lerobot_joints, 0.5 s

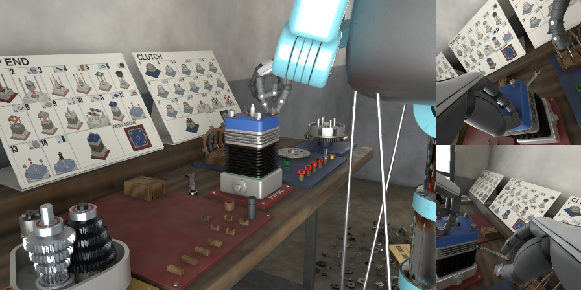R joints 50 4 -28 35 79 -71 -53, 516 -29 210, -32 39 -86, 52 84 19, 21, tips 15 29 125, 21 65 125, 4 65 125. L joints 22 0 -52 97 -23 -113 88, 392 64 201, 1 0 -100, -67 -74 0, 0, tips 15 -36 124, 17 -58 126, 7 -44 66. Torso joints 513. Base. Camera -312 704 340, 80 -55 -23, -57 -82 -1
{"right_j1.pos": 49.8, "right_j2.pos": 3.7, "right_j3.pos": -27.8, "right_j4.pos": 35.2, "right_j5.pos": 79.1, "right_j6.pos": -71.2, "right_j7.pos": -53.5, "right_grip.pos": 22, "right_thumb_x.pos": 15.0, "right_thumb_y.pos": 28.7, "right_thumb_z.pos": 124.6, "right_index_x.pos": 20.8, "right_index_y.pos": 64.7, "right_index_z.pos": 125.0, "right_middle_x.pos": 4.2, "right_middle_y.pos": 64.6, "right_middle_z.pos": 125.0, "left_j1.pos": 21.5, "left_j2.pos": -0.2, "left_j3.pos": -51.7, "left_j4.pos": 97.1, "left_j5.pos": -23.2, "left_j6.pos": -113.1, "left_j7.pos": 88.4, "left_grip.pos": 0, "left_thumb_x.pos": 15.0, "left_thumb_y.pos": -35.8, "left_thumb_z.pos": 123.8, "left_index_x.pos": 16.9, "left_index_y.pos": -58.2, "left_index_z.pos": 125.7, "left_middle_x.pos": 6.6, "left_middle_y.pos": -43.5, "left_middle_z.pos": 65.8, "t1.pos": 512.8, "forward.pos": 0.0, "left.pos": 0.0, "turn_left.pos": 0.0}

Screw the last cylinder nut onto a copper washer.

{"right_j1.pos": 49.7, "right_j2.pos": 3.8, "right_j3.pos": -27.8, "right_j4.pos": 35.4, "right_j5.pos": 79.1, "right_j6.pos": -71.3, "right_j7.pos": -53.4, "right_grip.pos": 22, "right_thumb_x.pos": 15.5, "right_thumb_y.pos": 29.3, "right_thumb_z.pos": 124.3, "right_index_x.pos": 20.8, "right_index_y.pos": 64.7, "right_index_z.pos": 124.9, "right_middle_x.pos": 4.2, "right_middle_y.pos": 64.8, "right_middle_z.pos": 125.1, "left_j1.pos": 23.6, "left_j2.pos": 19.5, "left_j3.pos": -57.1, "left_j4.pos": 112.4, "left_j5.pos": -2.1, "left_j6.pos": -88.3, "left_j7.pos": 59.7, "left_grip.pos": 0, "left_thumb_x.pos": 17.1, "left_thumb_y.pos": -49.8, "left_thumb_z.pos": 118.9, "left_index_x.pos": 18.9, "left_index_y.pos": -41.6, "left_index_z.pos": 119.1, "left_middle_x.pos": 6.6, "left_middle_y.pos": -44.6, "left_middle_z.pos": 62.8, "t1.pos": 512.4, "forward.pos": 0.0, "left.pos": -0.1, "turn_left.pos": 0.0}
